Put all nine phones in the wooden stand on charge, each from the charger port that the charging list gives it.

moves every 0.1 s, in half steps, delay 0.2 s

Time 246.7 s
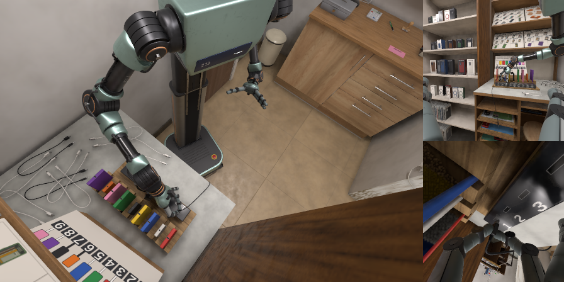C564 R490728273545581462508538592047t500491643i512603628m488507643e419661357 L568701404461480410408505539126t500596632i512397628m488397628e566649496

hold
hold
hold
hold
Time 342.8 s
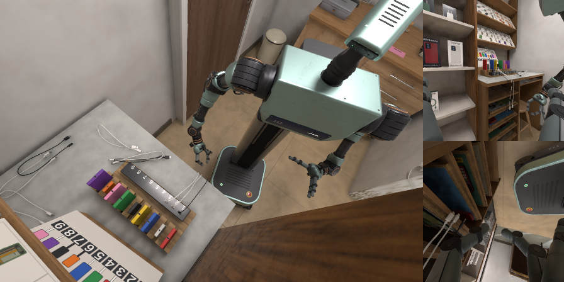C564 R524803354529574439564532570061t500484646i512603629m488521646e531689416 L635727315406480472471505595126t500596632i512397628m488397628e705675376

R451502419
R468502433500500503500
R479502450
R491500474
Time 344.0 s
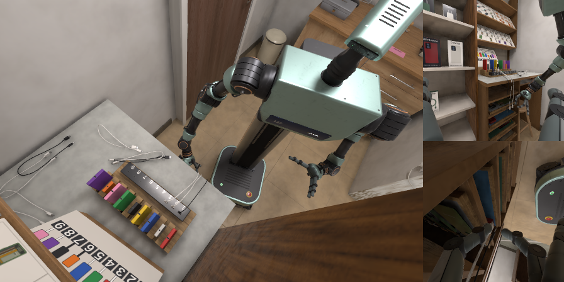C564 R506804331522575437561539569055t500490645i512603629m488521646e524695402 L635727315406480472471505595126t500596632i512397628m488397628e705675376

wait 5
R500504484500492500500
R501508470500486500500
R503508469500488500500
R506508476
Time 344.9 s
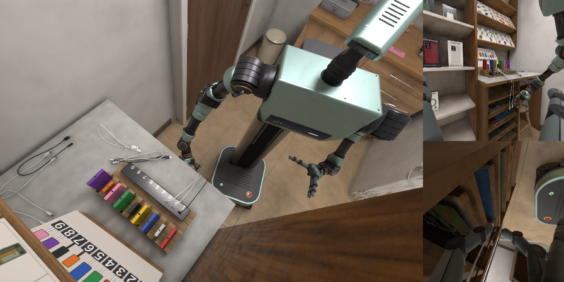C564 R507804330523575438559539570054t500491645i512603629m488521646e523696401 L636727315406480472471505595126t500596632i512397628m488397628e705675376

R508506478501498502500
R510502481
R507500486
R502500496
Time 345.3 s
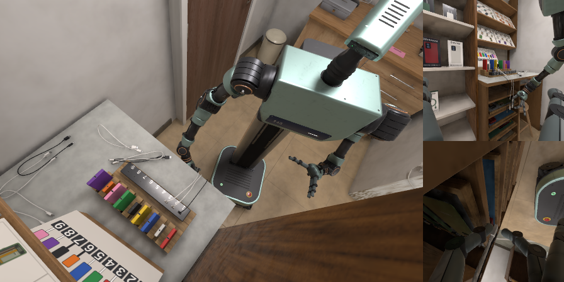C564 R508806324527575440555539573054t500491645i512603629m488521646e523698395 L635728315406480472471505595126t500596632i512397628m488397628e705675376

hold
hold
hold
hold
hold
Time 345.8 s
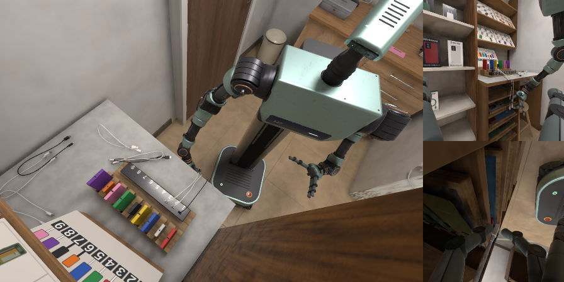C564 R509806323527575440555539573054t500491645i512603629m488521646e524699394 L635728315406480472471505595126t500596632i512397628m488397628e705675376

R501500502
hold
hold
hold
hold
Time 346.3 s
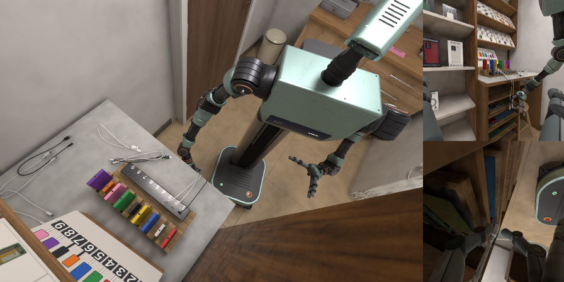C564 R509807323526575440555539573054t500491645i512603629m488521646e524699394 L635728315406480472471505595126t500596632i512397628m488397628e705675376

Rm500488499
hold
Rm500487498
Rm500491498
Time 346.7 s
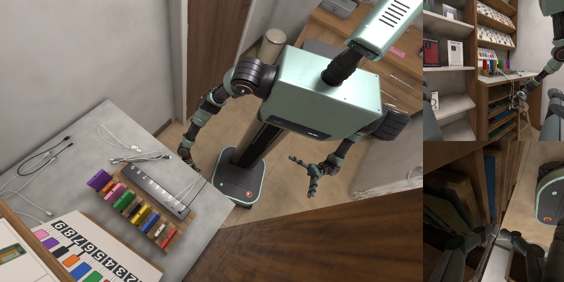C564 R509807323526575440555539573051t500491645i512603629m488516646e524699394 L635728315406480472471505595126t500596632i512397628m488397628e705675376

Rm500491497
Rt500501500m500488497
Rt500503499m500486496
Rt500507497m500485494
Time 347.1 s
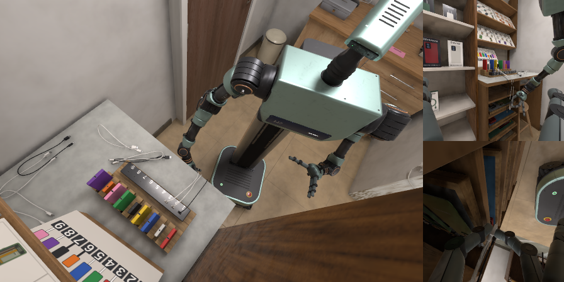C564 R509807323526575440555539573048t500490646i512603629m488508645e524699394 L635728315406480472471505595126t500596632i512397628m488397628e705675376

Rt500511494m500486492
Rt500514492m500489493
hold
hold
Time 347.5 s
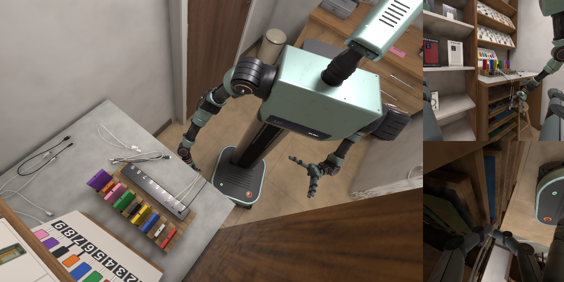C564 R509807323526575440555539573047t500490646i512603629m488504645e524699394 L635728315406480472471505595126t500596632i512397628m488397628e705675376

hold
Rt500499502m500492495
Rt500501502m500487493
Rt500504501
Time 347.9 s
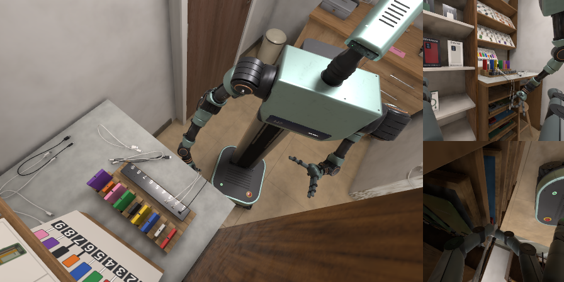C564 R509807323526575440555539573046t500492644i512603629m488507645e524699394 L635728315406480472471505595126t500596632i512397628m488397628e705675376

Rt500510497
Rt500513493m500489493
Rt500511494
Rt500510494
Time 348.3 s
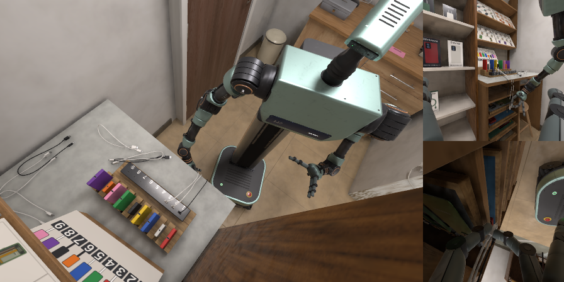C564 R509807323526575440555539573048t500489647i512603629m488505644e524699394 L635728315406480472471505595126t500596632i512397628m488397628e705675376

hold
hold
hold
R510488515
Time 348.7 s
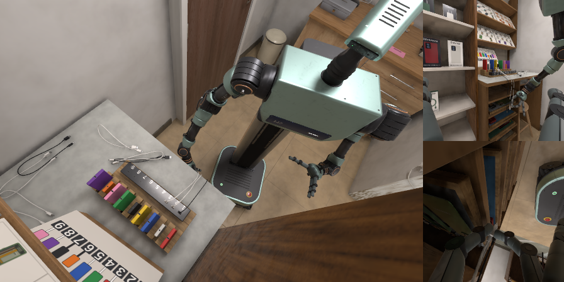C564 R509807323526575440555539573046t500491645i512603629m488506644e524699394 L635728315406480472471505595126t500596632i512397628m488397628e705675376

R520478530
R525470542
R523462543
R512450549
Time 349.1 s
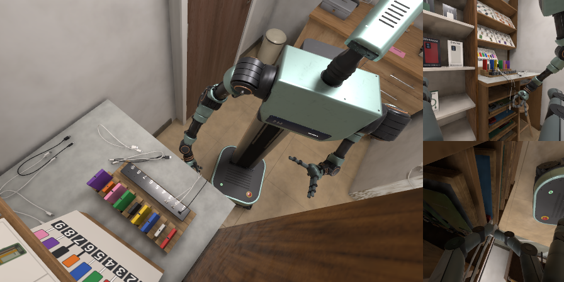C564 R511804327526575440555539574046t500491645i512603629m488506644e525697399 L635728315406480472471505595126t500596632i512397628m488397628e705675376

R504442551
R502450540
R501462530
R502478514
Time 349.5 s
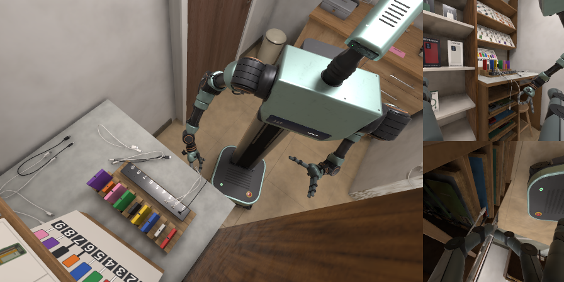C564 R514793338526576440555539574046t500491645i512603629m488506644e524688415 L636727315406480472471505595126t500596632i512397628m488397628e705675376

hold
hold
hold
R500500500
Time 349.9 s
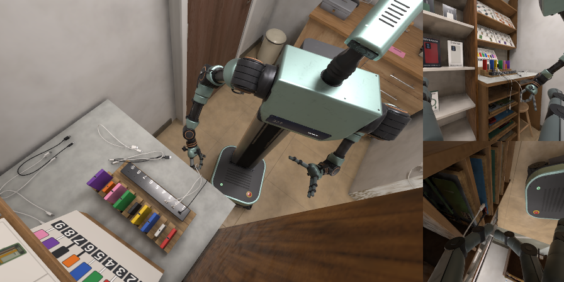C564 R514789341526575440555539574046t500491645i512603629m488506644e522683420 L635727315406480472471505595126t500596632i512397628m488397628e705675376

R500498500
R500490500e500492500 L502490499e500492500
R499478498e499478498 L502476499e500478500
R500464500e500464500 L500464500e500464500
R500450500e495454504 L499452498e504454502
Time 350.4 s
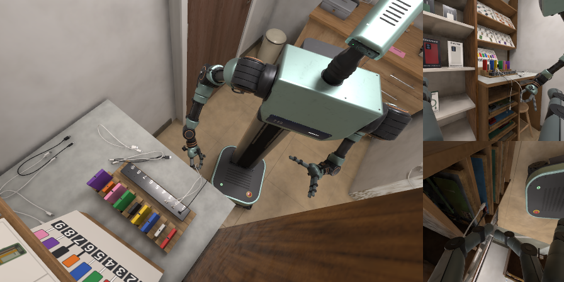C564 R514788341527575440555540573046t500491645i512603629m488506644e522682420 L636726315406480472471505595126t500596632i512397628m488397628e705674376

R500448500e495452507 L499448498e506452501
R500452500e497454503 L502450499e504454502
R500458497e500460497 L502458499e500458500
R500460497e500462497 L500460500e497462500
